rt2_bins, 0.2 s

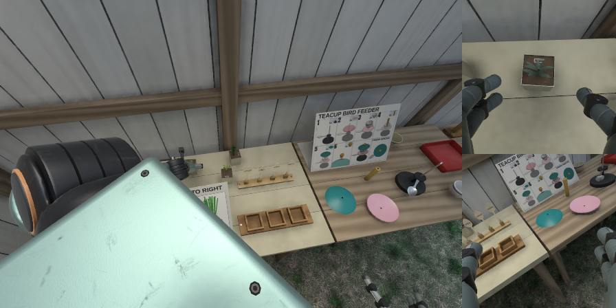R 403 -257 239, 78 50 -37, 42 -86 -29, 126, tips 0 -75 146, 12 74 147, -12 74 147. L 329 520 112, 39 42 -82, 73 -68 0, 86, tips 0 52 146, 12 -50 147, -12 -50 147. Base. Camera 104 49 882, 43 40 -81, 68 -74 0

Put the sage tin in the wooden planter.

0 128 128 128 128 128 128 0 128 128 128 128 128 128 128 128 128 138 139 106 128 128 126 102 128 124 128 128 132 128 128 132 128 128 128 128
